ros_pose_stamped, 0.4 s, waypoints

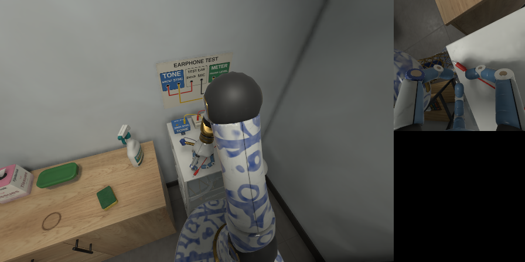R 378 78 45, -26 27 -93, 67 -65 -37, 25, tips 0 -20 133, 18 10 132, -18 10 133. Base. Head -9 48. Camera 18 139 693, 66 -10 -74, -16 -99 0
pose: {position: {x: 0.3776, y: 0.0778, z: 0.0448}, orientation: {x: -0.904, y: -0.382, z: 0.070, w: 0.176}}
gripper: {position: 0.0249}
thumb: {thumb_x: 0.0000, thumb_y: -0.0203, thumb_z: 0.1326}
index: {index_x: 0.0178, index_y: 0.0103, index_z: 0.1325}
middle: {middle_x: -0.0178, middle_y: 0.0102, middle_z: 0.1329}
base: {forward: 0.0000, left: 0.0000, turn_left: 0.000}
head: {pan: -0.156, tilt: 0.840}

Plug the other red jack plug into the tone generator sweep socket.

pose: {position: {x: 0.3791, y: 0.0788, z: 0.0047}, orientation: {x: -0.902, y: -0.389, z: 0.073, w: 0.172}}
gripper: {position: 0.0254}
thumb: {thumb_x: 0.0000, thumb_y: -0.0200, thumb_z: 0.1331}
index: {index_x: 0.0180, index_y: 0.0104, index_z: 0.1326}
middle: {middle_x: -0.0178, middle_y: 0.0106, middle_z: 0.1324}
head: {pan: -0.159, tilt: 0.839}
